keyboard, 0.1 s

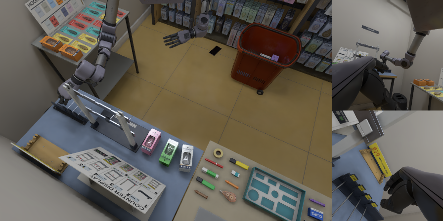R -546 930 573, -53 85 1, -40 -24 -89, 21, tips 15 29 124, 22 65 125, 5 65 125, -11 40 66, -27 37 60. L 12 930 1055, -88 46 14, 38 50 78, 96, tips 15 12 123, 26 -105 124, 5 -106 125, -16 -106 122, -40 -102 103. Base. Camera 1072, -1 88 48, 100 1 0

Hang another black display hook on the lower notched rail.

R> a15 f12 s1 i1 q1 j1 x1
